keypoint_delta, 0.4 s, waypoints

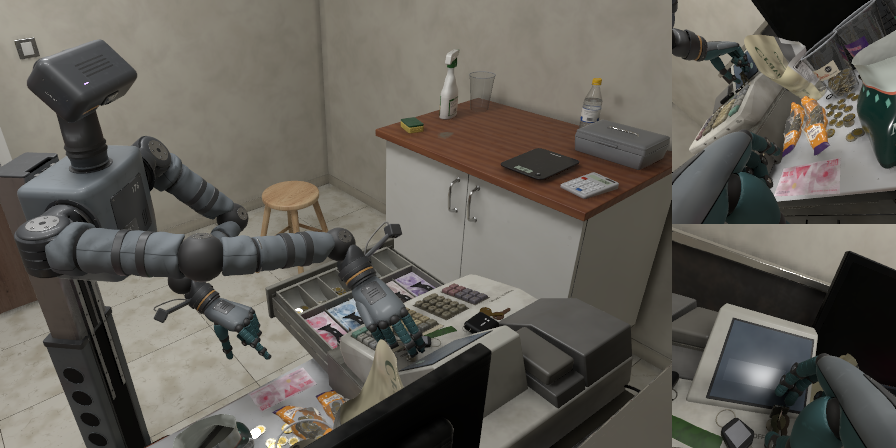R 105 690 762, 41 91 -11, 29 -24 -93, 37, tips 14 19 124, 24 73 125, 6 70 125, -10 41 66, -22 39 60. L -232 846 910, 33 93 -17, -82 37 44, 72, tips 15 12 123, 15 -105 124, 6 -43 75, -10 -40 66, -21 -39 59. Camera 922, -2 50 87, 100 4 0

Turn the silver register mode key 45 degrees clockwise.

R507497493486503507490510520t501504500i500497500m500500500r500500500l500500500 L500500501496502501503498497t500500500i500500500m500500499r500500499l500500501
